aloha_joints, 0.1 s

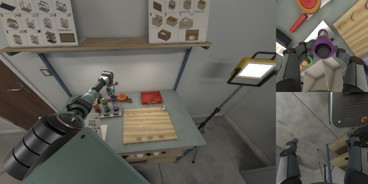R joints -25 3 45 1 -12 -87, 74 -278 642, 14 -4 -99, 5 100 -4, 126, tips 0 -75 146, 12 74 147, -12 74 147. L joints 23 47 66 42 -96 67, 478 590 1067, 0 1 -100, -9 -100 -1, 50, tips 0 38 145, 12 -29 146, -12 -30 146. Torso joints 933. Base. Head 35 43. Camera 119 49 1700, 60 42 -69, 57 -82 0
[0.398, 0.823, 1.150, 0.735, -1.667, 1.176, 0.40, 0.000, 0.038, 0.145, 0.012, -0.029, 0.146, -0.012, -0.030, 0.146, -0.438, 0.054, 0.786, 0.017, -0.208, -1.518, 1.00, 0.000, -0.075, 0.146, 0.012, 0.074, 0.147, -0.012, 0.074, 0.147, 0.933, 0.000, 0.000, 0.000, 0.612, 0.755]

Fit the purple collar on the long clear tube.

[0.404, 0.808, 1.118, 0.721, -1.647, 1.159, 0.28, 0.000, 0.010, 0.137, 0.012, -0.007, 0.140, -0.012, -0.006, 0.140, -0.440, 0.053, 0.791, 0.007, -0.213, -1.509, 1.00, 0.000, -0.075, 0.146, 0.012, 0.074, 0.147, -0.012, 0.074, 0.147, 0.933, 0.000, 0.000, 0.000, 0.610, 0.755]
